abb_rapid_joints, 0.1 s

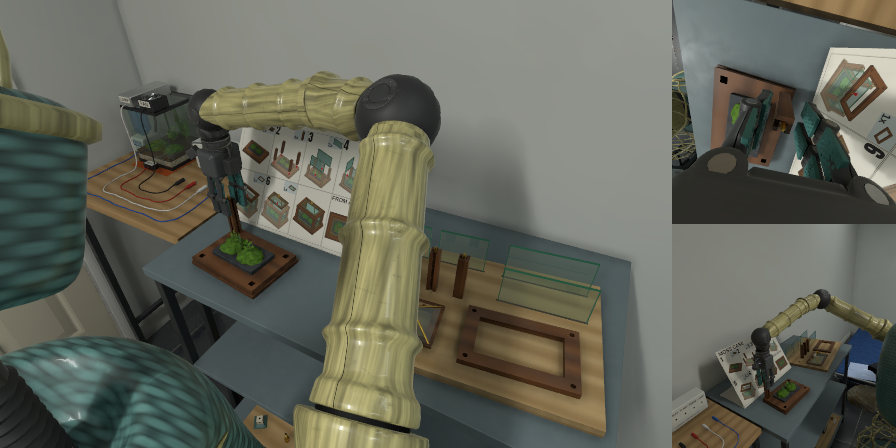R joints 120 -2 69 80 -56 -77 -1, 700 272 113, 0 1 -100, 96 -29 0, 40. Torso joints 458. Camera -18 -289 660, 75 30 -59, 34 -94 -5
MoveAbsJ [120.0,-1.9,69.4,79.8,-55.6,-76.6,-0.9], vmax, fine, tool0;
g_MoveTo 40.4;
Set_torso [457.6];

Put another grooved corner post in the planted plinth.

MoveAbsJ [122.0,0.1,71.0,80.4,-54.7,-79.2,-1.7], vmax, fine, tool0;
